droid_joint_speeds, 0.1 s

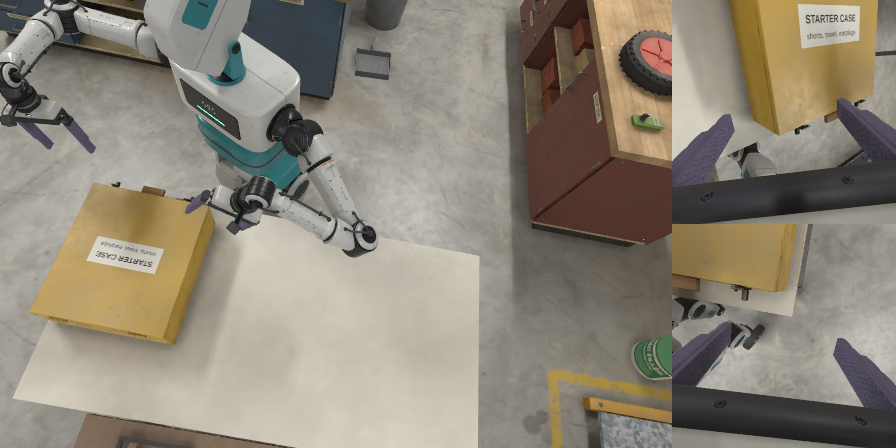R joints 97 69 -84 102 -75 97 -173, 426 -331 248, -4 18 -98, 46 -87 -17, 128. L joints 38 65 -17 144 93 -85 95, 337 156 263, 27 -50 -82, 39 -72 57, 128. Torso joints 399. Base. Camera 586 634 1330, -39 -17 -90, -60 79 11

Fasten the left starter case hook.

done
